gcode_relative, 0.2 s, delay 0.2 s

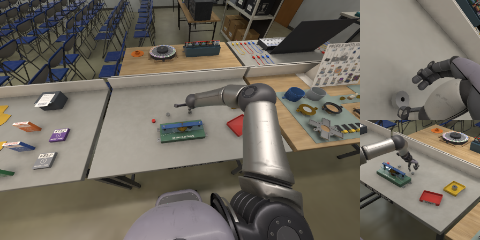R 619 -146 846, 0 0 -100, 95 -31 0, 36, tips 13 15 104, 20 64 105, 5 64 105, -9 34 55. Base. Head -8 55. Camera 123 -11 1450, 57 -8 -82, -14 -99 0

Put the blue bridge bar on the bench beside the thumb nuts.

G91 G1 X-26.4 Y14.3 Z24.2 A-0.2 B0.0 C3.4 S36.5
